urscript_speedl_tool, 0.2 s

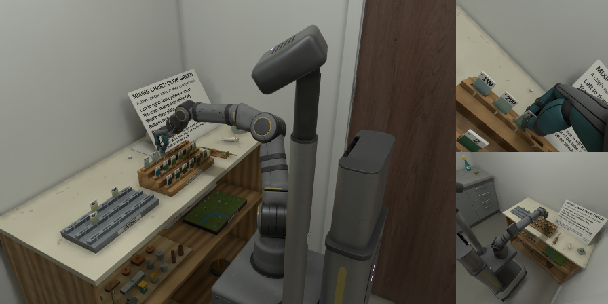R -269 633 1240, -11 99 4, -82 -11 56, 0, tips 12 34 104, 18 42 105, 4 43 105. Base. Camera 1535, -1 46 89, 100 3 0

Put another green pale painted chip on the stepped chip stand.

speedl(in_tool([0.000, -0.003, 0.016, 0.00, 0.00, 0.00]), a=5)
rq_move(255)
set_thumb([-0.009, -0.070, 0.052])
set_index([0.006, 0.053, 0.039])
set_middle([-0.003, 0.027, 0.021])
set_base([0.000, 0.000, 0.00])
